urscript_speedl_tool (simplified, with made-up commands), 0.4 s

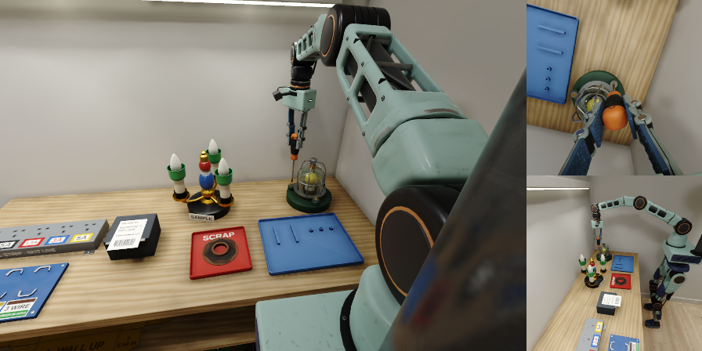R 121 342 822, 0 100 0, -63 0 78, 31. Base. Camera 580, 1 51 86, 100 -2 0

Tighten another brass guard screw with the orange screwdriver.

speedl(in_tool([-0.004, 0.002, 0.027, 0.00, 0.00, 1.08]), a=5)
rq_move(254)
set_base([0.000, 0.000, 0.000])
